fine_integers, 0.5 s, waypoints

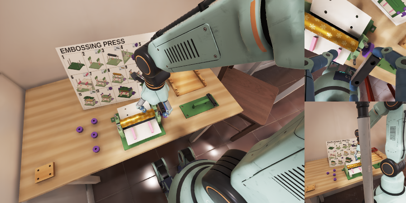R 276 76 157, 1 -3 -100, -1 -100 3, 79, tips 0 -46 147, 44 21 147, -44 21 147. Base. Head -22 60. Camera 39 185 642, 46 -19 -87, -37 -93 0
27555,7644,15689,31095,-101,126,7884,0,-4577,14666,4354,2058,14672,-4367,2072,14679,0,0,0,-3831,10481

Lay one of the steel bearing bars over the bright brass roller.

28664,25690,15270,31026,-97,17,6474,0,-4626,14686,3271,1862,14553,-3211,1872,14560,-8,2,0,-3824,10458
